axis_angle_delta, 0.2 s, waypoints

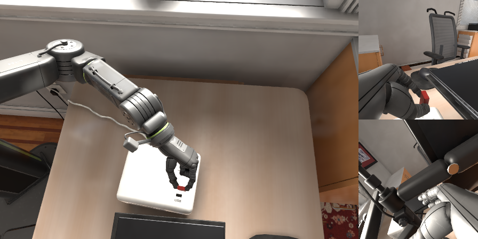R 394 -53 415, -39 87 -29, 92 37 -14, 81, tips 13 -10 103, 18 89 104, 3 90 105, -11 90 102, -24 88 86. L 478 505 178, 51 -47 -72, -77 -63 -14, 7, tips 13 -25 105, 13 -51 105, 6 -38 53, -8 -36 47, -19 -35 43. Camera 545 460 781, -30 22 -93, 64 76 -3

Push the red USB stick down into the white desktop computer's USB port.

right position: 0.0 0.0 0.0; rotation: 0.34 -0.93 0.13 0.1
left position: 0.1 -1.2 -1.1; rotation: -1.00 -0.04 0.00 5.3; gripper: 0.0; thumb: 0.1 -1.1 -0.3; index: 0.2 1.0 -0.3; middle: 0.0 0.0 0.0; ring: 0.0 0.0 0.0; little: 0.0 0.0 0.0
